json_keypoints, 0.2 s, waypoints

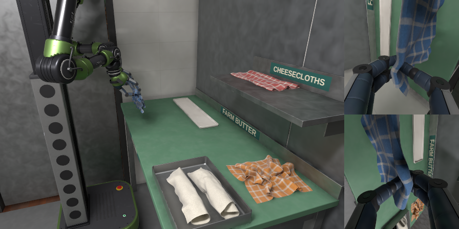R 289 -90 1021, 72 0 -70, 70 0 72, 0, tips 0 -3 144, 12 8 147, -12 9 147. L 288 135 1022, 72 0 -69, -69 0 -72, 0, tips 0 5 142, 12 -9 145, -12 -8 145. Base. Camera 102 -1268 1393, 28 88 -39, 95 -31 -1
{"right": {"points": [202.4, -90.4, 1104.7, 281.6, -90.1, 1014.0, 295.5, -90.0, 1028.4], "thumb": [0.0, -3.3, 144.3], "index": [11.5, 8.5, 147.1], "middle": [-11.5, 9.0, 146.6]}, "left": {"points": [201.4, 134.9, 1105.1, 281.1, 134.7, 1014.8, 295.0, 134.7, 1029.3], "thumb": [0.0, 5.1, 141.8], "index": [11.5, -9.1, 145.1], "middle": [-11.5, -7.9, 144.7]}, "base": [0.0, 0.0, 0.000]}

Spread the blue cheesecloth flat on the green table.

{"right": {"points": [202.3, -89.0, 1104.9, 281.4, -88.9, 1014.2, 295.4, -88.8, 1028.5], "thumb": [0.0, 15.3, 133.3], "index": [11.5, -9.3, 138.4], "middle": [-11.5, -8.9, 138.3]}, "left": {"points": [201.2, 136.8, 1104.9, 280.9, 136.6, 1014.6, 294.7, 136.6, 1029.1], "thumb": [0.0, -7.4, 135.2], "index": [11.5, 3.7, 139.3], "middle": [-11.5, 3.5, 139.2]}, "base": [0.0, 0.2, 0.000]}
